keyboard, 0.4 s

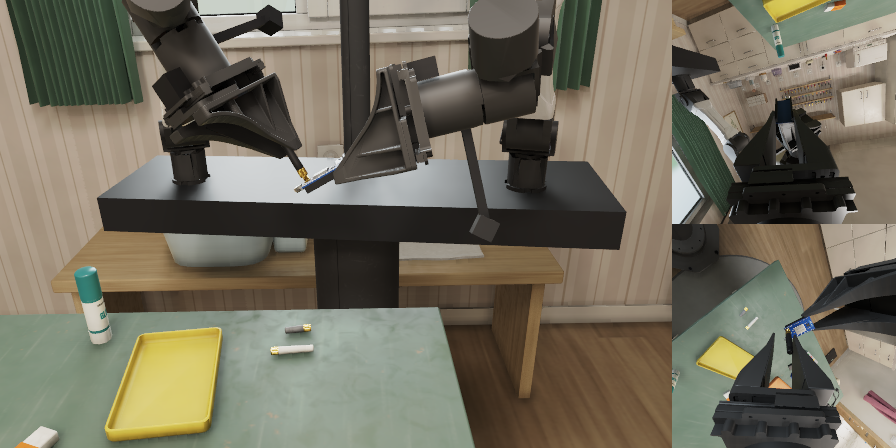R -61 171 587, 49 85 -18, 65 -49 -57, 24. L 4 197 559, -97 23 8, -11 -15 -98, 25. Camera 410, -1 41 91, 100 4 0

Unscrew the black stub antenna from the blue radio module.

R> d4 r5 s2 i20 e36 l9 x13 L> a2 w3 e1 x2
